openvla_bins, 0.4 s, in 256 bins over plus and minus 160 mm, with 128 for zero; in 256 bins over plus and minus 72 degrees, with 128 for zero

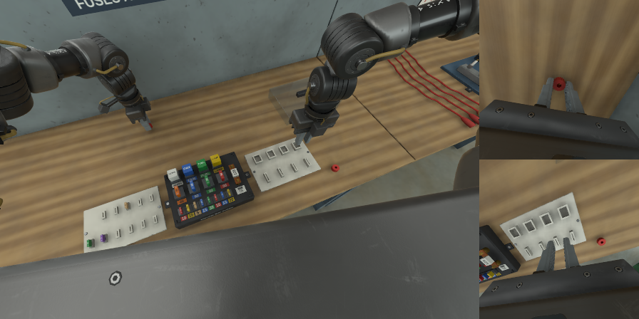R 195 -61 586, 0 48 88, 97 -20 11, 18. L -356 -136 735, 0 48 88, -32 -83 46, 23. Base. Camera 602, 0 -48 -88

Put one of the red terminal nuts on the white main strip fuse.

128 128 128 128 128 128 41 129 125 122 128 128 128 0 128 128 128
